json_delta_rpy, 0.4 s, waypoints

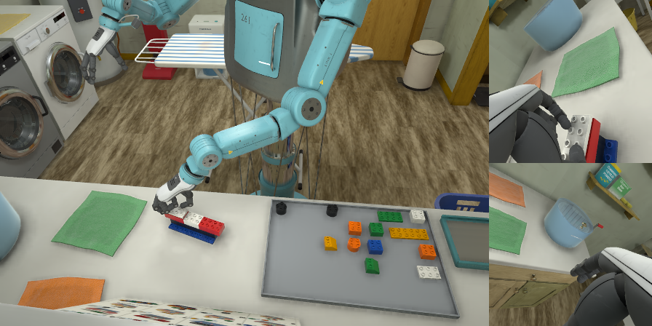R 476 -308 282, 0 0 -100, 100 0 0, 96, tips 15 -12 123, 21 106 124, 4 106 125. L 568 128 53, 2 0 -100, -92 38 -2, 16, tips 17 -25 107, 17 -67 108, 7 -45 63. Base. Camera 823 729 794, -48 -56 -68, -73 68 -5

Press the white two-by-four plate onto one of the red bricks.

{"right": {"position": {"x": 0.1, "y": -0.1, "z": -0.1}}, "left": {"position": {"x": -1.6, "y": 1.0, "z": -11.5}, "rotation": {"roll": -0.1, "pitch": 0.2, "yaw": 0.0}, "grip": 0.00, "thumb": {"thumb_x": 0.2, "thumb_y": -5.9, "thumb_z": -2.2}, "index": {"index_x": 1.1, "index_y": 6.5, "index_z": -2.3}, "middle": {"middle_x": 0.0, "middle_y": 0.0, "middle_z": 0.4}}, "base": {"forward": -0.1, "left": 0.1, "turn_left": 0.0}}
